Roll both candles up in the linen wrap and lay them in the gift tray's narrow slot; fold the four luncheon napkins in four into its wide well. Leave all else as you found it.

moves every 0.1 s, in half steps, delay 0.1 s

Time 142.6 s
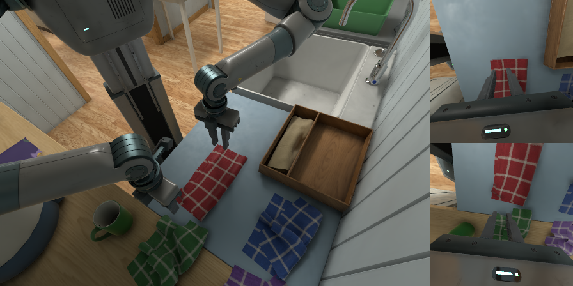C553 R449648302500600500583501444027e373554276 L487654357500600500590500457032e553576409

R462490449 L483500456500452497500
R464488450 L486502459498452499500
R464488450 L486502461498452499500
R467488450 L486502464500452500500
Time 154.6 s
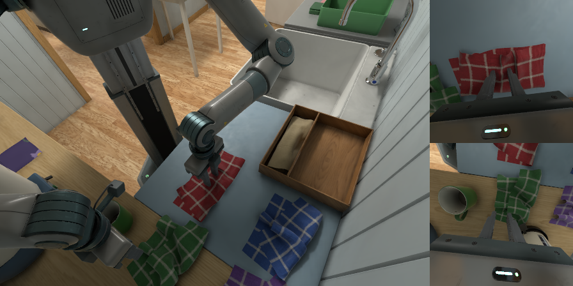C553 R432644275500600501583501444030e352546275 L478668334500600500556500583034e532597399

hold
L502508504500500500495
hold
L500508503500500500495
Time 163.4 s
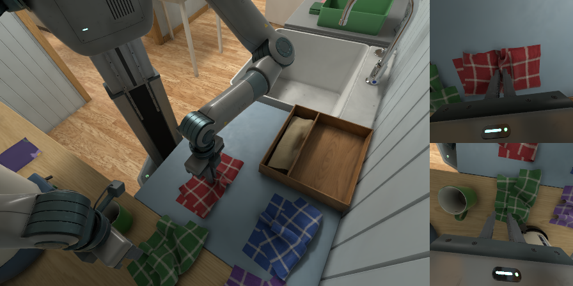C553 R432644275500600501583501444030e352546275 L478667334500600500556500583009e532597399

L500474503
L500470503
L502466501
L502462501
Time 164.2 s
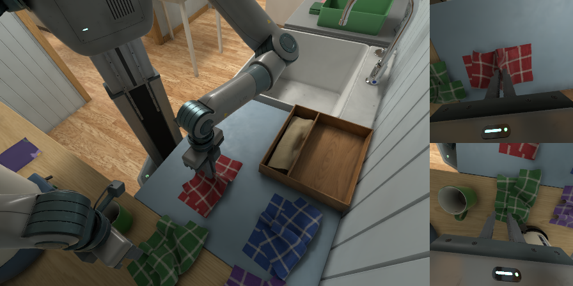C553 R432644275500600501583501444030e352546275 L479657334500600500556500583009e534593397

L510448498
L511444496
L512440495
L511438494
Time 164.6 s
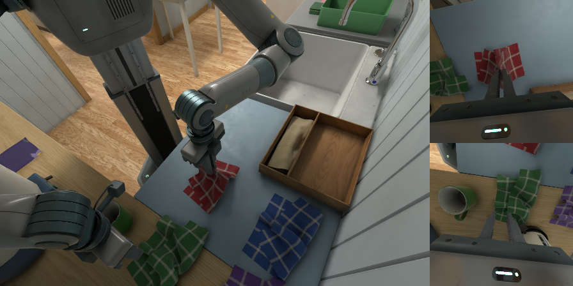C553 R432644275500600501583501444030e352546275 L480648333500600500556500583009e537588395

L512432492e520450477
R500498503 L512434495e527438475
L511452496e523446480
hold
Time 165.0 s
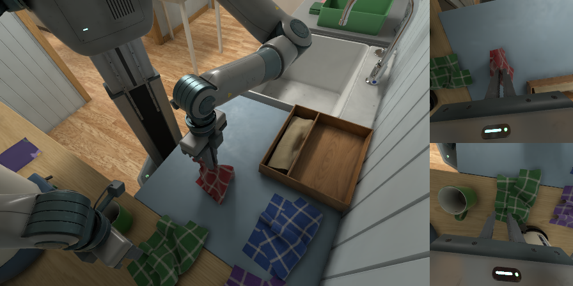C553 R432644275500600501583501444030e352546275 L482637331500600500556500583009e541580392

L502490501
L500496503
hold
hold
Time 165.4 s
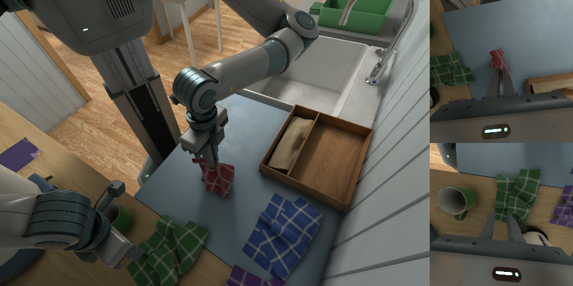C553 R432644275500600501583501444030e352546275 L483635331500600500556500583009e541578391

hold
hold
hold
hold
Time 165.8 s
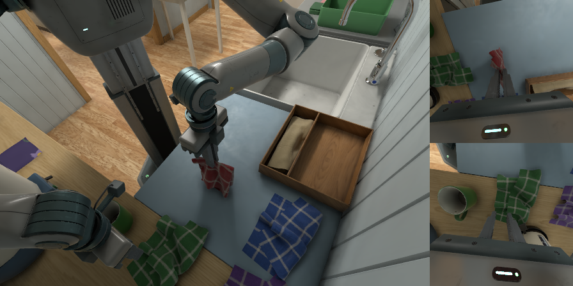C553 R432644275500600501583501444030e352546275 L483635331500600500556500583009e541578391

hold
hold
hold
hold
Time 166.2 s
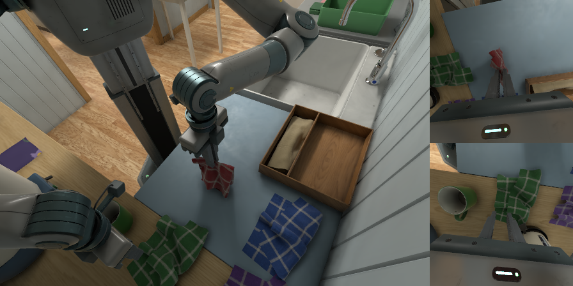C553 R432644275500600501583501444030e352546275 L483635331500600500556500583009e541578391

hold
hold
hold
hold
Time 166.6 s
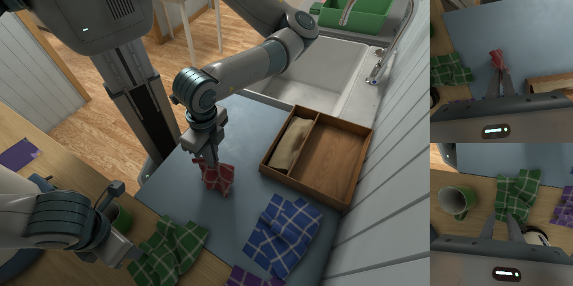C553 R432644275500600501583501444030e352546275 L483635331500600500556500583009e541578391

hold
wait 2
L507484495
L512470486
L521460479500498500500
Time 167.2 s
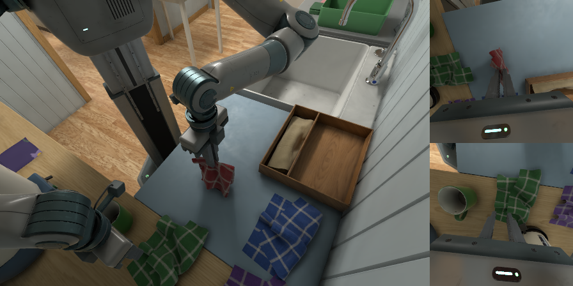C553 R432644275500600501583501444030e352546275 L483633330500600500556500583009e541577391

L527460475e513458485
L532466475e520446486
L538474475500498500500e521448491
L548482472
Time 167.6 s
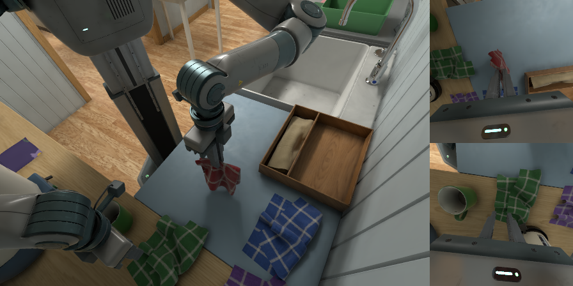C553 R432644275500600501583501444030e352546275 L489628325500600500556499583009e544570388

L556488469
L570492462
L581494459
L593494453
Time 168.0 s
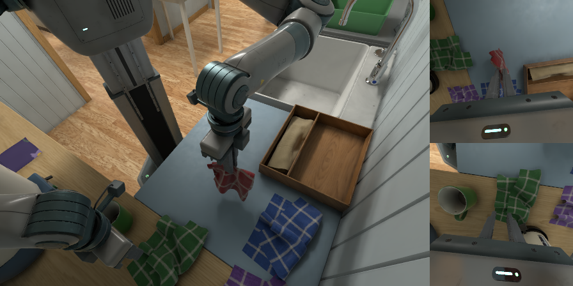C553 R432644275500600501583501444030e352546275 L499626319500600501555499583009e546566389

L600494449
L605494445
L608496445
L607496447
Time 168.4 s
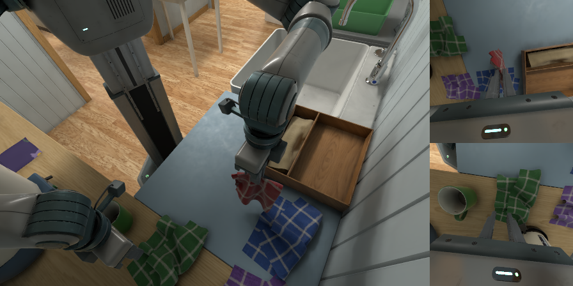C553 R432644275500600501583501444030e352546275 L517626309499600501555499583009e547562389

L603496451e496472478
L595496458497500497500
L585496463
L570496471
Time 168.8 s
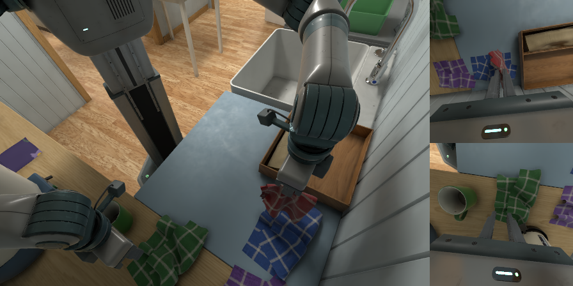C553 R432644275500600501583501444030e352546275 L533626301500600501555500583009e547558386

L557498480
L545502497496500502500
L541508514490500505500e513518525
L544518535488500508500
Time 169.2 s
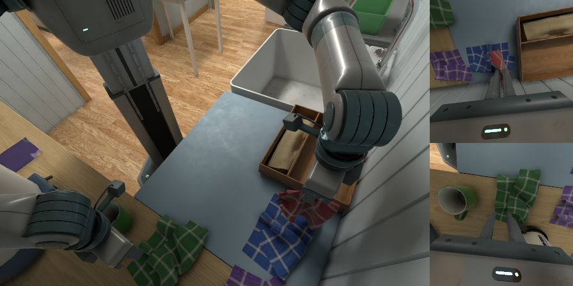C553 R432644275500600501583501444030e352546275 L542626299499600499555502583009e547558386

L548528552486500507500
L554536563486500507500
L553540570488500508500
L550540567489500509500
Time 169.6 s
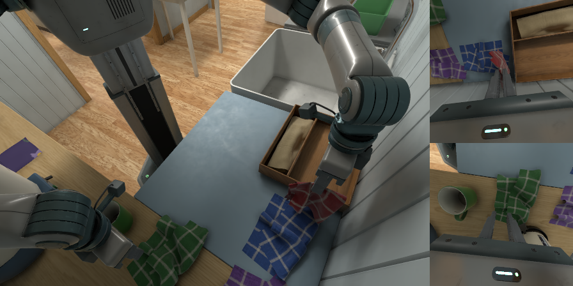C553 R432644275500600501583501444030e352546275 L551632308495599491555510583009e554563400

L544538565488500511500
L538536557485500511500
L532534552484500510500
L527532545482500511500
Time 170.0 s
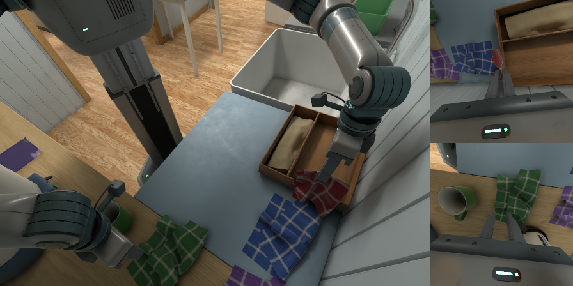C553 R432644275500600501583501444030e352546275 L558638318489598483554520582009e558568415

L526530541482500511500
L523530538481500513500
L521528537480500511500
L521528537480500511500e506516558
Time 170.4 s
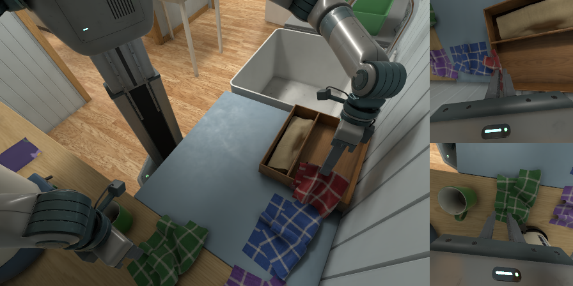C553 R432644275500600501583501444030e352546275 L562644324482595473552533579009e560572427

L521528537480500511500
L521528537481498513500
L523530538481498513500
L521528537482500511500
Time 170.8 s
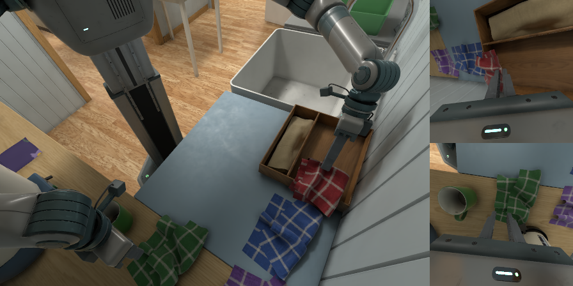C553 R432644275500600501583501444030e352546275 L566649330475589462549545575009e560574437

L521528537482500511500
L519526533482500511500
L518526531482500511500
L516524530484500510500
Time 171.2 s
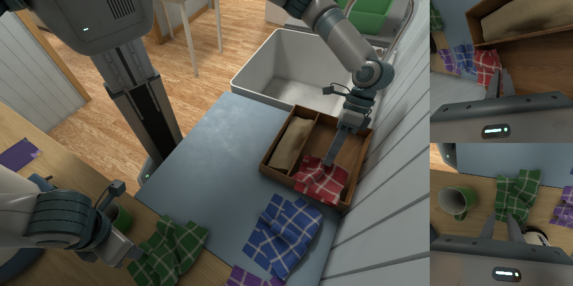C553 R432644275500600501583501444030e352546275 L570654336469583453546556569009e559578445

L516524527485500508500
L513522525485500508500
L512522523487500510500
L511522520487500510500
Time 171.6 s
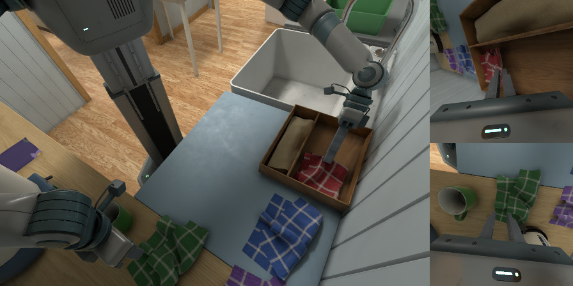C553 R432644275500600501583501444030e352546275 L573658340465577446542564564009e557582448

L508520518488500508500
L505512512490500505500
hold
hold
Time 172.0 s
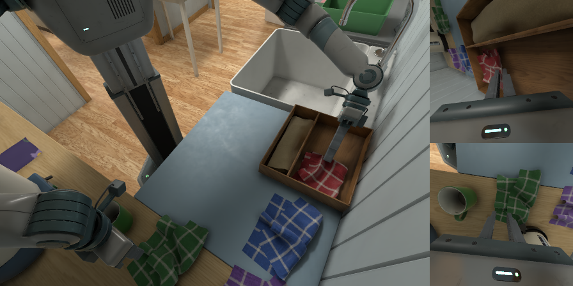C553 R432644275500600501583501444030e352546275 L574661343462572442540569560009e555585449

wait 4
L496496499
hold
hold
hold
